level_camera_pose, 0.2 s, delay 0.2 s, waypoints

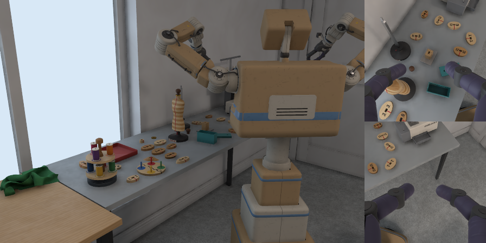R 733 241 1938, -22 71 67, 95 0 31, 27, tips 0 -22 146, 0 22 146. L 96 264 1911, 14 71 69, 98 0 -20, 49, tips 0 33 146, 0 -32 146. Base. Camera 721, 0 30 95, 100 0 0
R683560735478571567595500531027t500500500i500500500 L524566728514571569598500480049t500500500i500500500 B500500500

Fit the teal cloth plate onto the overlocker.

R683560735479571567595500531027 L532587731515571569598500479126t500541500i500458500
